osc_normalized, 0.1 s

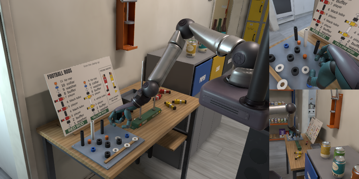R 418 345 42, -22 37 -90, 86 52 0, 16, tips 17 25 106, 17 68 108, 6 44 74, -10 40 66, -21 39 60. Base. Camera -320 894 652, 69 -60 -41, -64 -77 4

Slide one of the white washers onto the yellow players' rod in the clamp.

[0.000, 0.000, 0.000, 0.000, 0.000, 0.000, 0.67, 0.000, 0.000, 0.000, 0.000, 0.000, 0.000, 0.000, 0.000, 0.000, 0.000, 0.000, 0.000, 0.000, 0.000, 0.000, 0.000, 0.000, 0.000]
